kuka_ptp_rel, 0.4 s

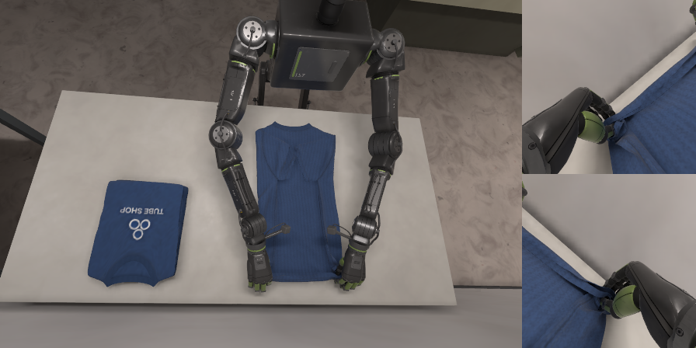R joints 68 17 -72 41 41 -25 31, 770 -155 834, 37 7 -93, 91 16 38, 13, tips 15 33 124, 22 59 127, 4 62 126, -14 65 124, -31 65 111. L joints 65 9 -59 36 34 -27 24, 771 116 827, 36 -6 -93, -92 18 -36, 15, tips 15 -33 124, 21 -61 127, 4 -64 126, -14 -62 123, -31 -65 111. Torso joints 385. Base. Camera 684 -253 1740, -31 10 -95, 1 100 10

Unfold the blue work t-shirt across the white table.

R: PTP_REL {A1 0.01, A2 -0.03, A3 -0.01, A4 -0.07, A5 0.06, A6 0.03, A7 -0.06}
R: GRIP(51.7)
R: SET_thumb({thumb_x -0.1, thumb_y -4.9, thumb_z -0.8})
R: SET_index({index_x -2.6, index_y 5.0, index_z -0.5})
R: SET_middle({middle_x -0.2, middle_y 6.2, middle_z -0.7})
R: SET_ring({ring_x 1.0, ring_y 0.8, ring_z -2.1})
R: SET_little({little_x 1.8, little_y 5.6, little_z -0.7})
L: PTP_REL {A1 0.02, A2 -0.03, A3 0.00, A4 -0.07, A5 0.05, A6 0.03, A7 -0.06}
L: GRIP(58.5)
L: SET_thumb({thumb_x 0.0, thumb_y 11.9, thumb_z -2.7})
L: SET_index({index_x 0.0, index_y -4.6, index_z -1.8})
L: SET_middle({middle_x -0.1, middle_y -3.1, middle_z -1.0})
L: SET_ring({ring_x 0.8, ring_y -6.4, ring_z -0.6})
L: SET_little({little_x 1.4, little_y -4.4, little_z -1.5})
